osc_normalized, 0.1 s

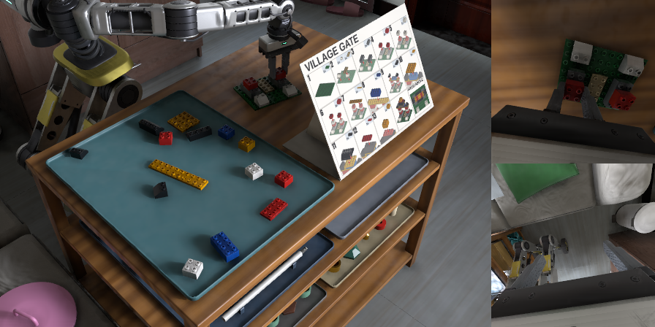R 281 -371 952, 0 0 -100, 0 -100 0, 110. L -403 537 824, -1 0 -100, 97 -25 -1, 31. Base. Camera 606 1448 1691, -51 -54 -67, -71 70 -2

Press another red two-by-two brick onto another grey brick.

[0.000, 0.000, 0.000, 0.000, 0.000, 0.000, -1.00, 0.000, 0.000, -0.028, 0.000, 0.000, 0.000, 1.00, 0.000, 0.000, 0.000]
